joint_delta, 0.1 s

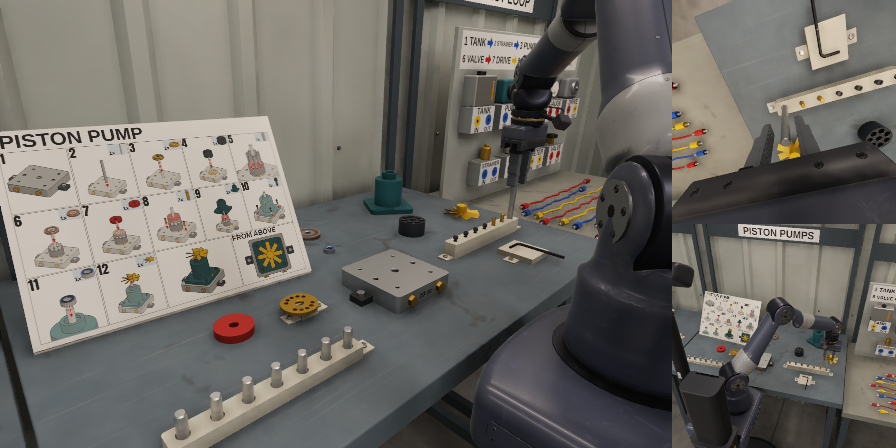R joints 49 44 68 1 67 -49, 412 -401 122, 1 0 -100, 0 100 0, 32. Torso joints 524. Base. Camera -19 519 352, 70 -62 -34, -66 -75 1

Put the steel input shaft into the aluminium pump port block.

R500515513500472500500 B500500500
